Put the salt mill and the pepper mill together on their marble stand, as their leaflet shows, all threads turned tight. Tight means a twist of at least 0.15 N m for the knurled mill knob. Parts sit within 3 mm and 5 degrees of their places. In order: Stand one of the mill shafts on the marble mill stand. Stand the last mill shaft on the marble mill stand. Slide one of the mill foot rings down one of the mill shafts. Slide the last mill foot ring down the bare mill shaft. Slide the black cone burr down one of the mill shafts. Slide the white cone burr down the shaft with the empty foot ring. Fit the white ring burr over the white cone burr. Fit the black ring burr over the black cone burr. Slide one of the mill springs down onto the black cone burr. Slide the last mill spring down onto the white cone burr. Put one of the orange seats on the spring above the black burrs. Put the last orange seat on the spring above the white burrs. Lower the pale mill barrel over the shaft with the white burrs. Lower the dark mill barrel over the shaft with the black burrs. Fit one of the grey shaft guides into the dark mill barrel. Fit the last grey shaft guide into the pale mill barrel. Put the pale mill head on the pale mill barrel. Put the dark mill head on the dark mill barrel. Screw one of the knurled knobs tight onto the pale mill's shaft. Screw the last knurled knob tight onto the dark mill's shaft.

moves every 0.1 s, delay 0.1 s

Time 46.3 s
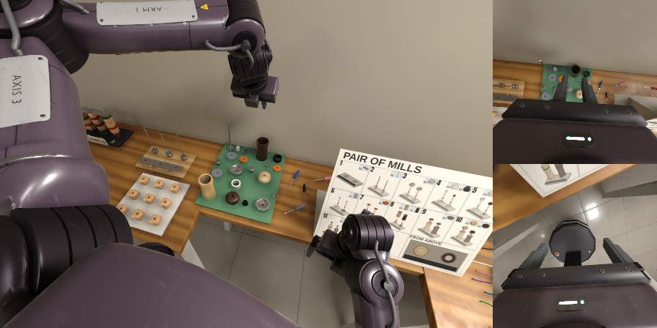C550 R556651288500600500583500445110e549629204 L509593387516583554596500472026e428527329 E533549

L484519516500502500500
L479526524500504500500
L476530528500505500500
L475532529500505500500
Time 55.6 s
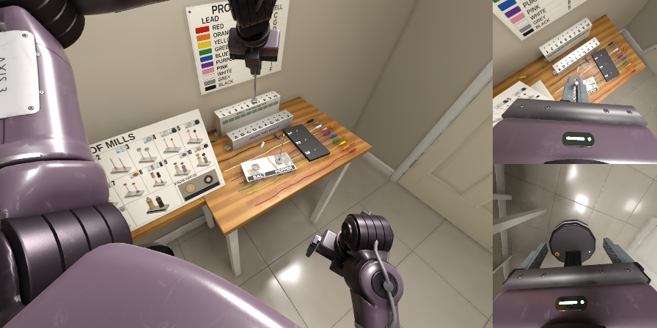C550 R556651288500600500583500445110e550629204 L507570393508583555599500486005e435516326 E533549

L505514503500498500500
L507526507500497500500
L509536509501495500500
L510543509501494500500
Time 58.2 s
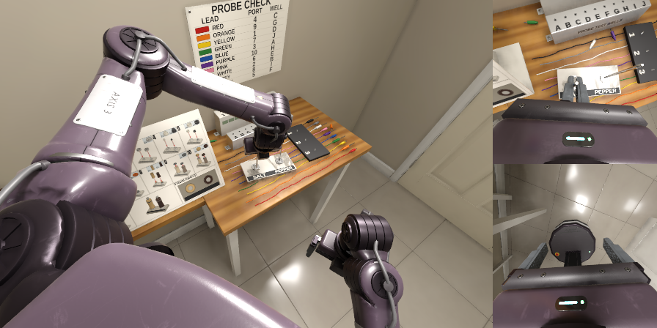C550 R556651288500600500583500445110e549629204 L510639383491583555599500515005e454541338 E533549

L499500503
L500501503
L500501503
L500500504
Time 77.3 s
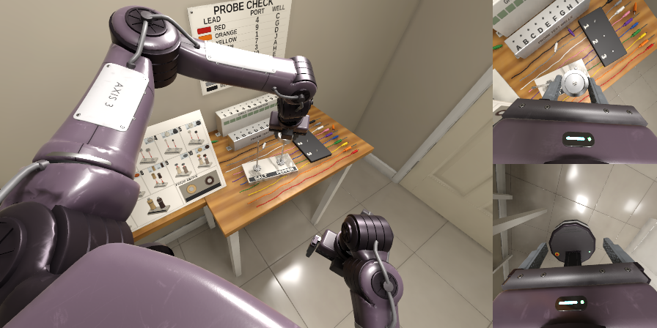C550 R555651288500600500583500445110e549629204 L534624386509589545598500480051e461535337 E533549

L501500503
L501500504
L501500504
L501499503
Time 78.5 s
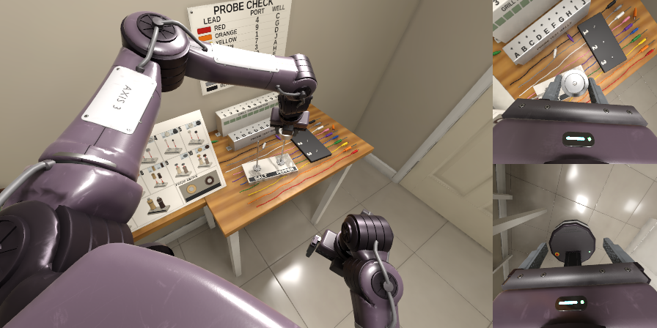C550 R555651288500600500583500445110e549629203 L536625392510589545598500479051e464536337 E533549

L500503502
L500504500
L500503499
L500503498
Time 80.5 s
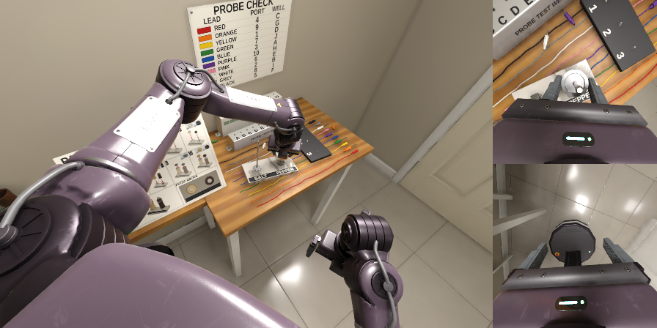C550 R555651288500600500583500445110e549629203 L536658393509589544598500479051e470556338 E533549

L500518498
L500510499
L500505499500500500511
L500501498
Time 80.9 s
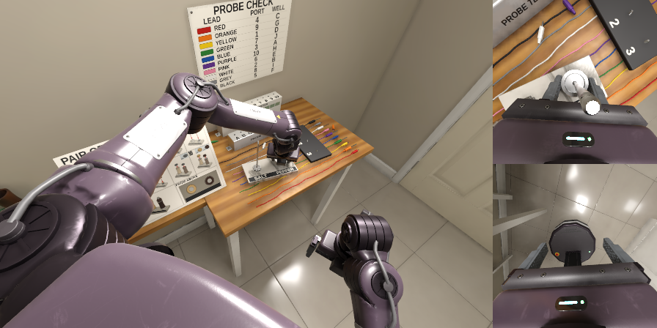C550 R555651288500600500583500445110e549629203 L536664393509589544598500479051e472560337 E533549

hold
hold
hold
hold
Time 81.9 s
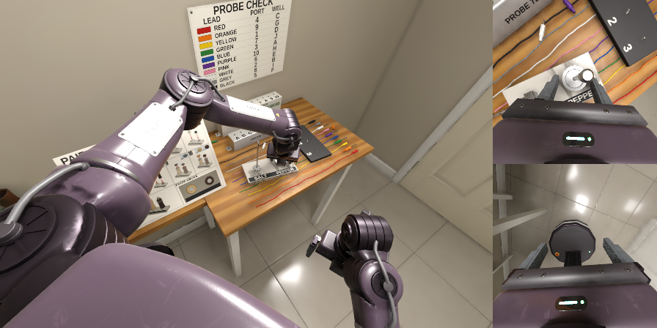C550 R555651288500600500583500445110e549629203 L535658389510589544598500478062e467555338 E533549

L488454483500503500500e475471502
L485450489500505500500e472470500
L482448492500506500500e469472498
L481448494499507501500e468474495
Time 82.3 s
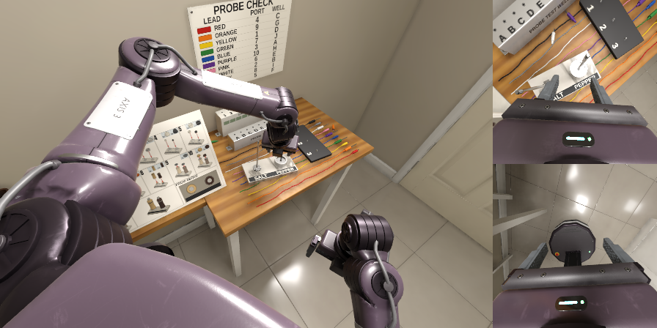C550 R555651288500600500583500445110e549629204 L529636384513589544596500472062e454542339 E533549

L481448494499507501500e468477493
L480449493500508500500e467480491
L478450492500508500500
L477451492500508500500
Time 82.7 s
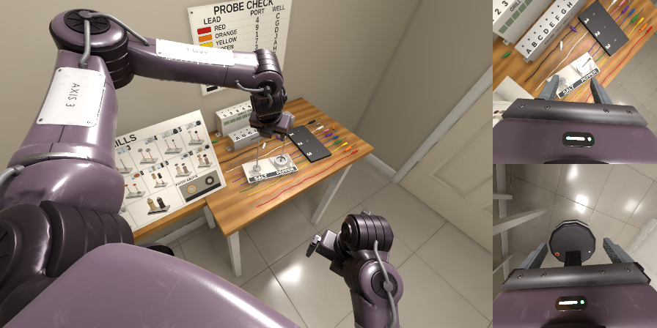C550 R556651288500600500583500445110e549629204 L520614381518589542592500461062e438533334 E533549

L479453493500508500500
L480458493499508501500
L485467494499506501500
L490477496500504500500
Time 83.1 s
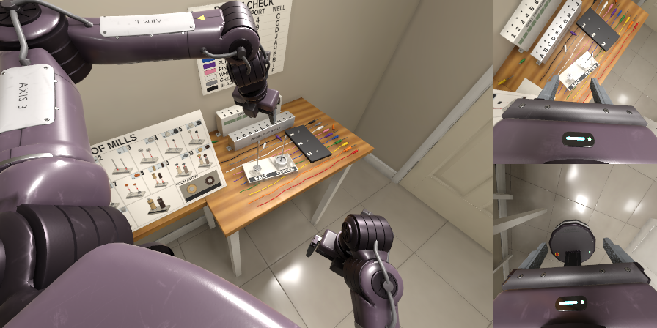C550 R556651288500600500583500445110e550629204 L511597379523589539587500450062e426530329 E533549

L494486498500503500500
L496492498
hold
L500498498
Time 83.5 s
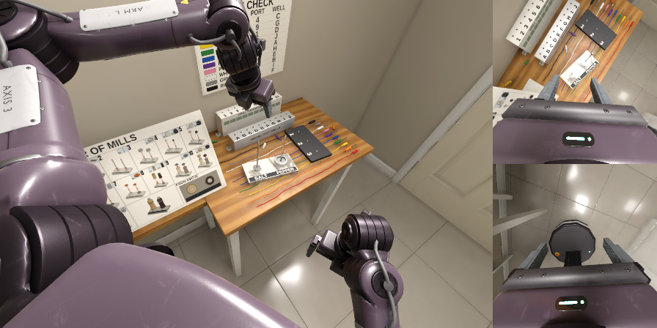C550 R556651288500600500583500445110e549629204 L509593379524589538585499448062e423530328 E533549

hold
hold
hold
B499503506
B496509515
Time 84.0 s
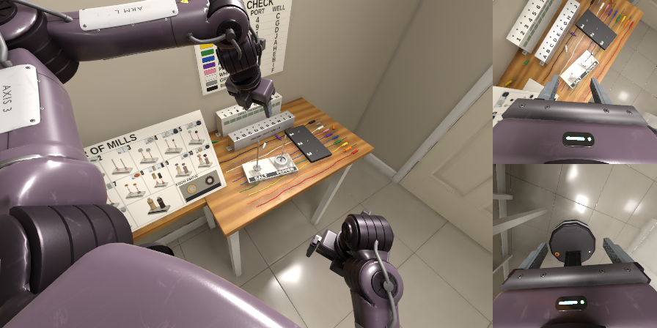C550 R555651288500600500583500445110e549629204 L509593379524589539585500448062e423530328 E533549

B493516526
B490522537
B487527547
B484532555
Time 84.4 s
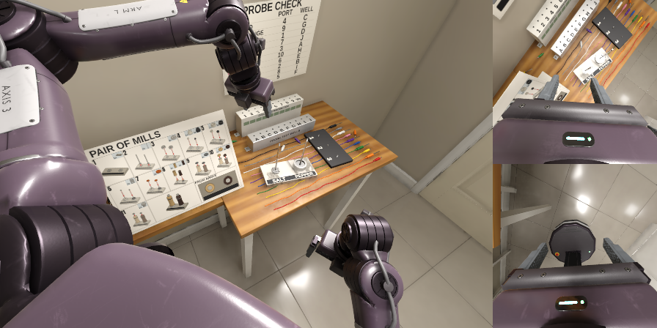C550 R555651288500600500583500445110e548629203 L509593378524589539586500448062e422530328 E533549

B482536562
B480539568
B479541573
B478543576
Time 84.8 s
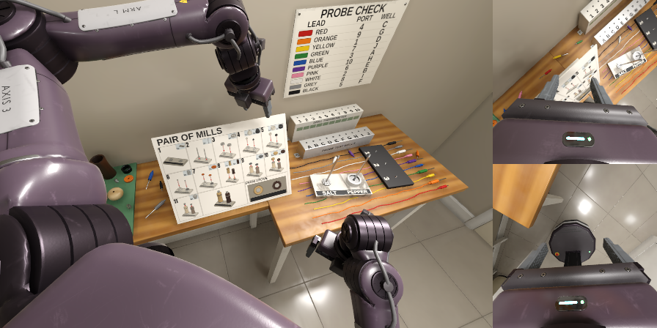C550 R555651288500600500583500445110e549629203 L509593378524589538586499448062e422530328 E533549

B477544577
B477544576
B478543575
B479540572
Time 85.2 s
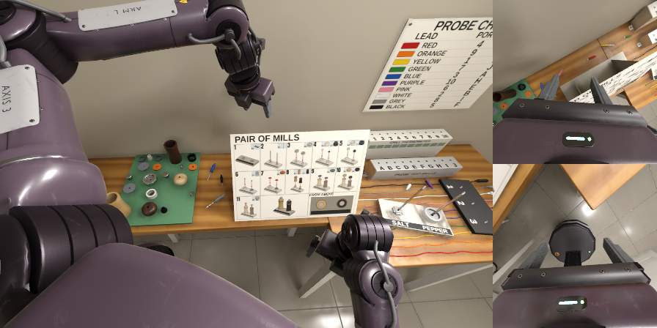C550 R556651288500600500583500445110e550629203 L509593378524589538586499448062e423530327 E533549

B480537567
B482535561
B485530552
B488525543
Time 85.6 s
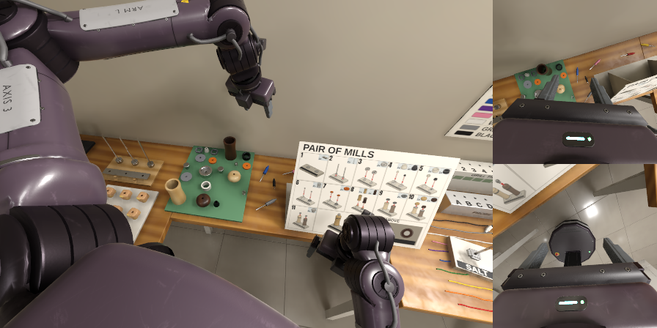C550 R556651288500600500583500445110e550629203 L510593378524589538585499448062e425530328 E533549

B491520534
B494514524
B497507514
hold
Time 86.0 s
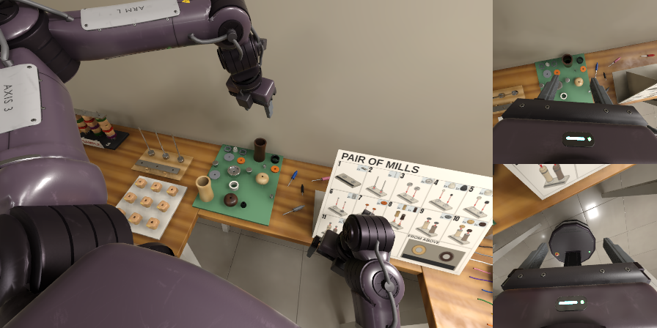C550 R557651288500600500583500445110e551629203 L510593378524589538585499448062e425530328 E533549

hold
hold
hold
hold
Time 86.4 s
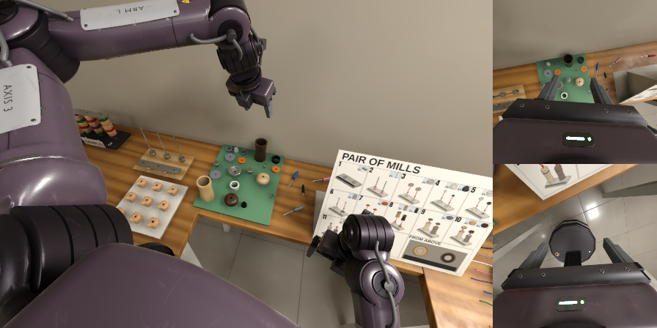C550 R556651288500600500583500445110e549629204 L509593379524589538586500448062e423530328 E533549

hold
hold
hold
L499506499
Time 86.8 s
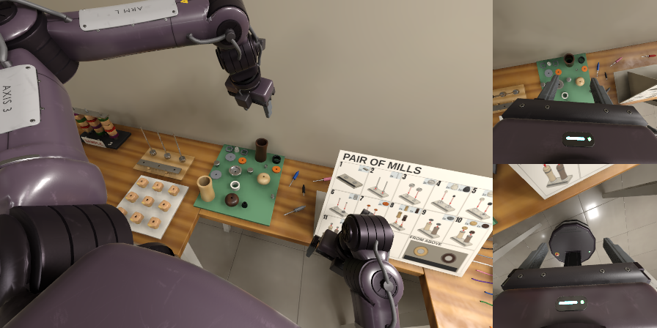C550 R556651288500600500583500445110e550629204 L509593379524589538586499448062e423530328 E533549

L495515499500501500500
L490528500
L487538501500502500500
L485545501
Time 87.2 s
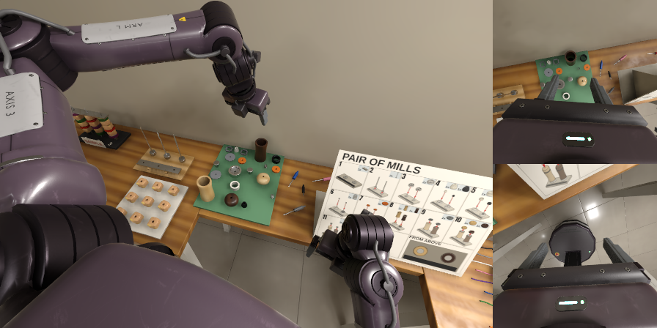C550 R556651288500600500583500445110e549629204 L505605379524589538585500447062e420536328 E533549

L485548501501502500500
L485549500501503500500e490515497
L484549500500503500500e491515497
L484549501500503500500e492521498
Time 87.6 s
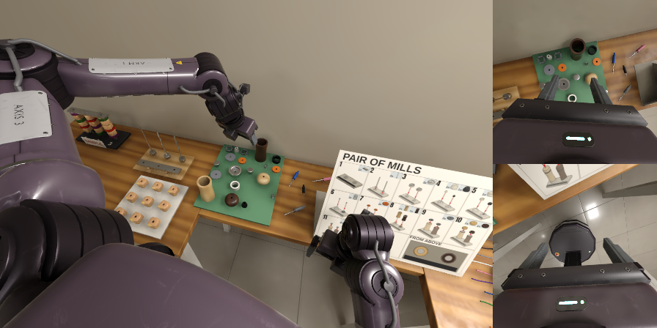C550 R556651288500600500583500445110e549629204 L498627380525589537582500443062e415544327 E533549

L484549501
L485546501501502499500
L487540501501502499500e497516499
L490530500500502500500e500513501
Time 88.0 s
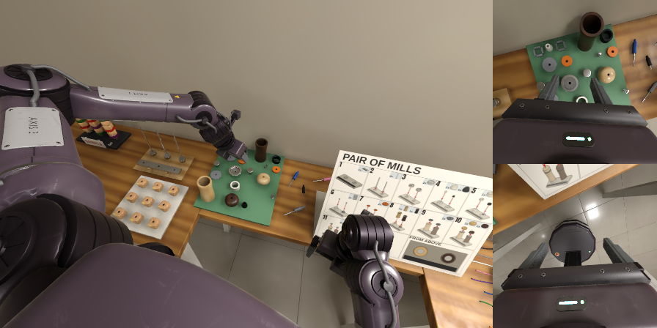C550 R556651288500600500583500445110e550629203 L492648381527589536581500441062e413552326 E533549

L493520500
L497512499
L498506498
L499502499
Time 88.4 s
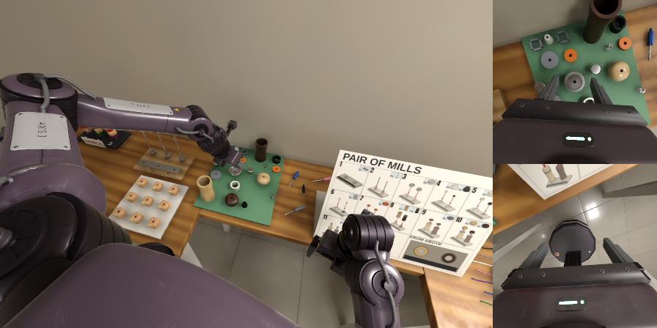C550 R556651288500600500583500445110e550629204 L490654382527589536580500440062e413554326 E533549

hold
hold
L501498498
hold
hold
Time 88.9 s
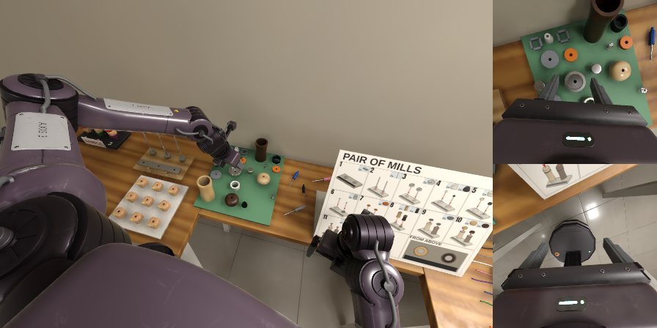C550 R556651288500600500583500445110e550629204 L490655382527589536580500440062e413554326 E533549

L500499499
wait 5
L501504498501500500500
L502510498
L502517498
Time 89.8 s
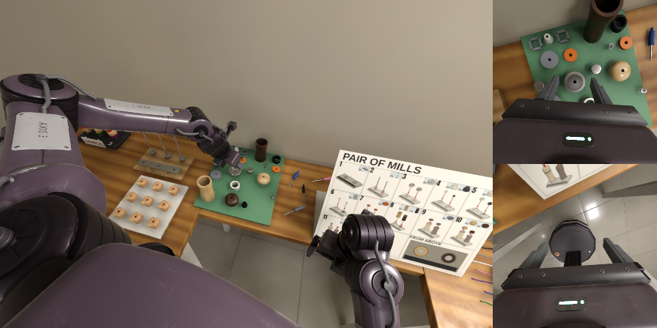C550 R556651288500600500583500445110e550629204 L490656382527589536580500440062e414555327 E533549

L501520499
L500518499500501500500
L500513499500501500481
L500508498
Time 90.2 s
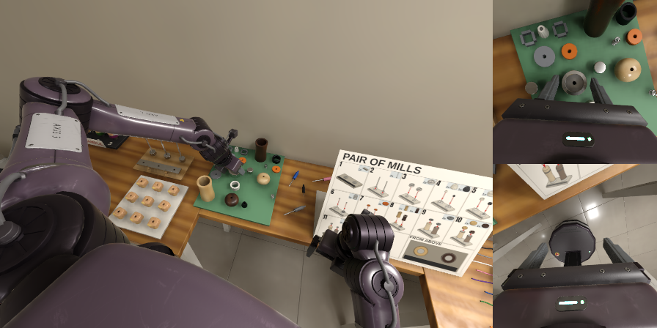C550 R556651288500600500583500445110e550629204 L490664382527589536579500439062e417557329 E533549

L500504498
hold
hold
L500499499
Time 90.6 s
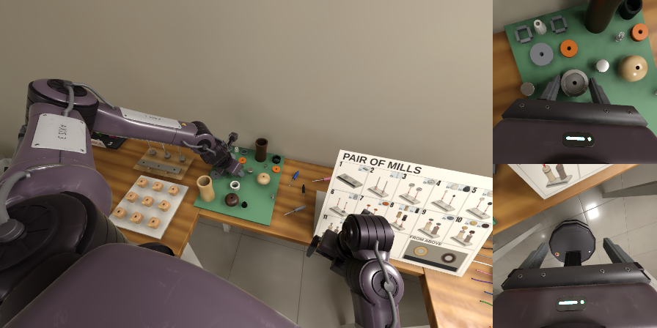C550 R556651288500600500583500445110e550629204 L490666382527589536579500439052e418558329 E533549

hold
hold
hold
L500492499
L501482498
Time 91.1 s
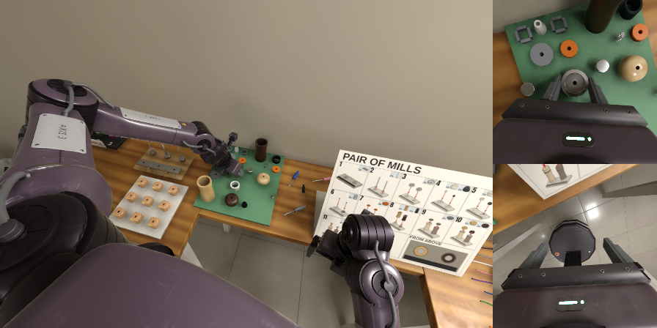C550 R556651288500600500583500445110e550629204 L490665382527589536579500439051e417557329 E533549

L503469498501498500500
L505460497500496500500
L510453496500494500500
L514449495500491500500
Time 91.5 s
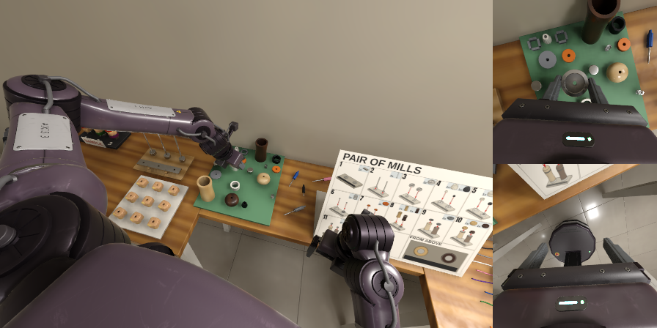C550 R556651288500600500583500445110e550629204 L493649381526589538583500444051e413553326 E533549

L515447495500490500500
L515446495500490500500
L515446495500490501500
L516446495500490501500e520478510
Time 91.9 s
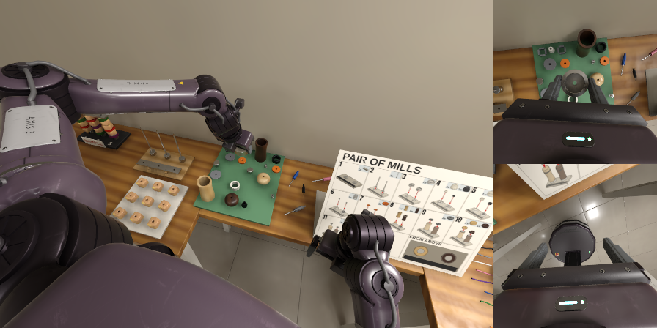C550 R556651288500600500583500445110e550629204 L499626379520589541590500457051e416548328 E533549

L516447495500490500500
L515447495500490500500
L514450494499490501500e524471506
L513455495500491501500e525462502
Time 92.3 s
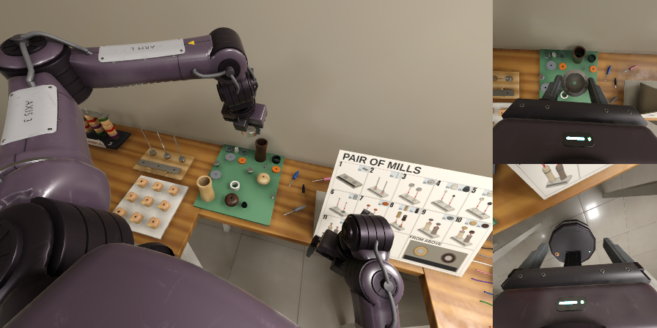C550 R556651288500600500583500445110e550629204 L505604377514589543596500471051e425537331 E533549

L510464496500493500500e519466498
L507475496500495500500e513476497
L504485497e509485497
L502491498500499500500e506490498
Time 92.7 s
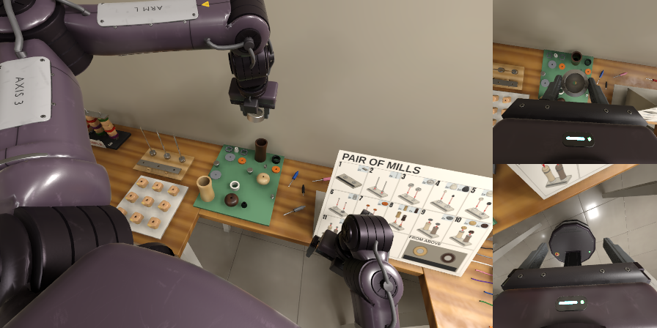C550 R556651288500600500583500445110e549629204 L508592376510589545598500478051e430526330 E533549

hold
hold
L501499498
hold
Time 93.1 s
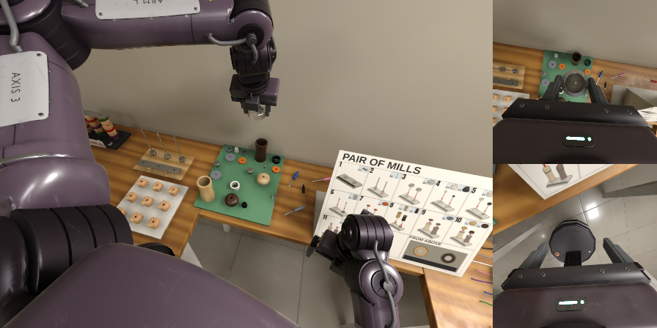C550 R556651288500600500583500445110e549629204 L508592376510589544598500479051e431525329 E533549

hold
hold
B501498498
B502494490
B505488479
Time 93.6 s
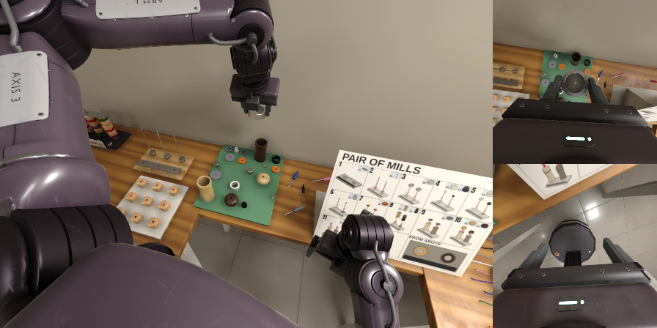C550 R556651288500600500583500445110e551629203 L509592376510589544598500479051e433525329 E533549

B508481468
B510475458
B511469449
B512464441
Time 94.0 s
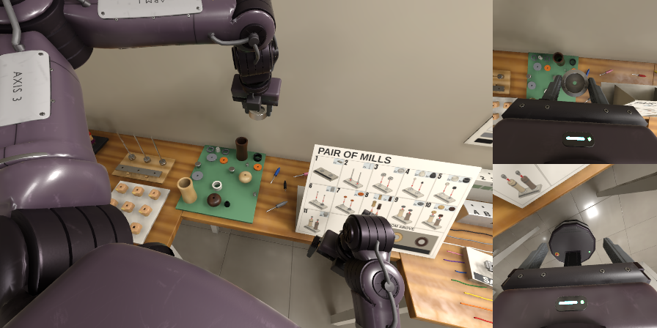C550 R557652288500600500583500445110e552629201 L509592376510589544598500479051e437524330 E533549

B514460435
B515457429
B515455425
B515454422
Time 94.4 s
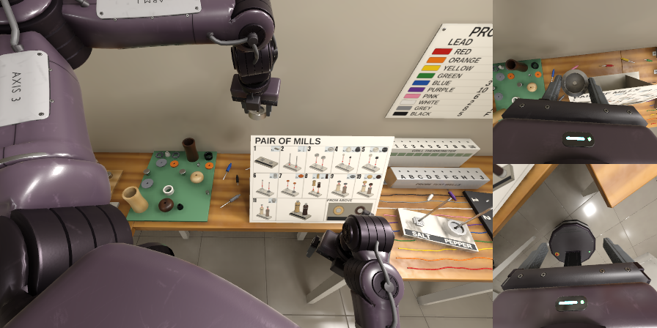C550 R556651288500600500583500445110e552629201 L509592376510589544598500479051e437524330 E533549

B516454423
B516454424
B515455426
B514458430
